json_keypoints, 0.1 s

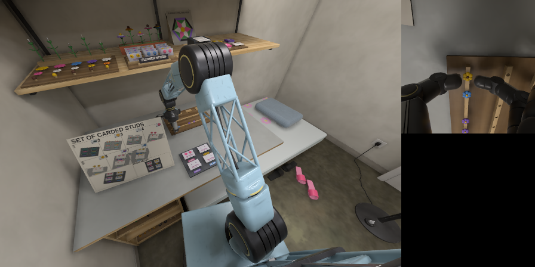R 754 226 813, 6 2 -100, 97 25 6, 19, tips 0 -22 157, 30 124 157, 0 20 160, -30 122 159. Base. Camera 18 186 1496, 67 -15 -72, -22 -98 0
{"arm": {"points": [747.1, 223.7, 932.3, 734.9, 221.1, 811.4, 772.5, 230.9, 813.7], "thumb": [0.0, -22.4, 157.5], "index": [30.3, 124.3, 157.5], "middle": [0.0, 19.9, 159.8], "ring": [-30.3, 122.2, 159.2]}, "base": [0.0, 0.0, 0.000]}

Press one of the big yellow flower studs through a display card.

{"arm": {"points": [747.4, 223.8, 928.4, 735.1, 221.2, 807.4, 773.1, 231.1, 809.8], "thumb": [0.0, -22.5, 157.5], "index": [30.3, 123.8, 158.2], "middle": [0.0, 20.2, 159.6], "ring": [-30.3, 125.8, 155.8]}, "base": [0.1, 0.0, 0.000]}
